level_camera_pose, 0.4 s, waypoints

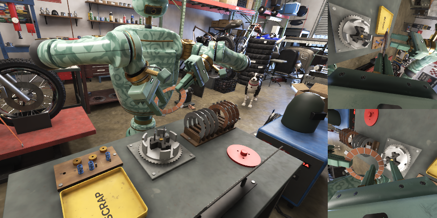R 3 217 472, 45 82 34, -28 49 -82, 40. L 69 186 564, -65 59 -48, -48 -81 -34, 3. Base. Camera 1304, 3 43 90, 100 -6 0
R501554368545582534472549418040 L517546391435559452452419466003 B500500500

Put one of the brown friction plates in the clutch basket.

R503560371547582534473550418040 L517547391434558452453418466000
